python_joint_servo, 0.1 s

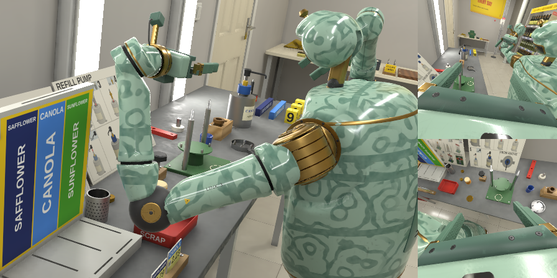R joints 93 83 7 141 -93 131 -8, 262 -277 384, 60 33 -73, 55 -83 7, 110. L joints 67 30 2 113 -89 103 -51, 423 159 417, -10 -99 -7, -99 10 -4, 110. Torso joints 209. Base. Camera -111 1228 639, 38 -87 -32, -89 -44 15
right.servo_j([1.630, 1.442, 0.117, 2.468, -1.619, 2.294, -0.135])
right.gripper.move(0.110)
left.servo_j([1.163, 0.526, 0.028, 1.981, -1.554, 1.796, -0.895])
left.gripper.move(0.110)
torso.move(0.209)
base.move(0.000, 0.000, 0.000)

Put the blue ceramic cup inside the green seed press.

right.servo_j([1.594, 1.431, 0.153, 2.467, -1.635, 2.312, -0.144])
left.servo_j([1.167, 0.524, 0.023, 1.979, -1.557, 1.794, -0.894])
base.move(0.004, -0.028, -0.003)
